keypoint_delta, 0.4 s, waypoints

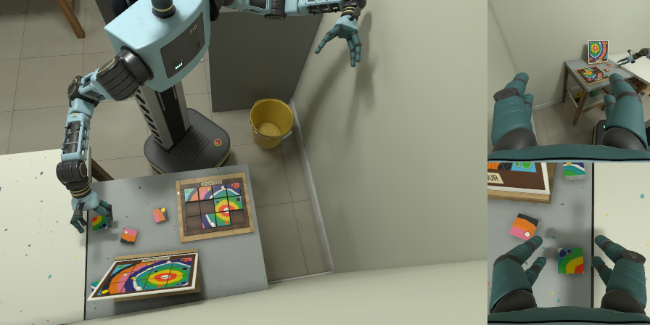R -450 1104 196, 13 80 -59, -98 0 -21, 75, tips 19 -46 131, 19 45 131, -19 45 131, -19 -45 131. L 371 809 725, -31 23 -92, -95 -9 30, 112, tips 19 66 131, 19 -66 131, -19 -66 131, -19 66 131. Base. Camera 1939, 6 93 37, 100 -6 0

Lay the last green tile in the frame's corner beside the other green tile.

R496504500504501501495500499t500500500i500500500m500501500r500500500 L500500500500500500500500500 B500500500
